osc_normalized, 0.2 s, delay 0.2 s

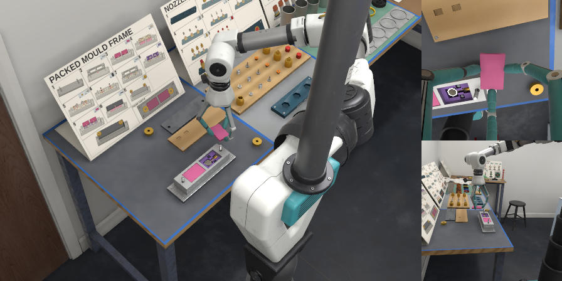R 447 -307 870, -5 1 -100, -66 -75 2, 42, tips 0 -27 199, 25 15 199, -24 14 199. Base. Camera -283 517 2182, 43 -46 -78, -73 -69 1

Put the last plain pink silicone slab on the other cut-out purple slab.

[-0.048, 0.128, 0.059, 0.036, 0.035, -0.457, 0.69, 0.000, 0.000, 0.000, 0.000, 0.000, 0.000, 0.000, 0.000, 0.000, 0.000, 0.000, 0.000]
